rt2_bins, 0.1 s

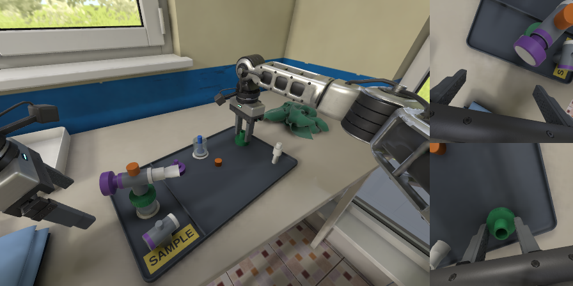R 575 -239 796, 0 0 -100, 97 25 0, 42. L 377 171 851, 19 -29 -94, -84 -54 0, 110. Base. Head -15 36. Camera 125 -22 1117, 78 -21 -59, -26 -97 0

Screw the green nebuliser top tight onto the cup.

0 128 128 128 128 128 128 251 128 128 128 128 128 128 0 128 128 128 128 128
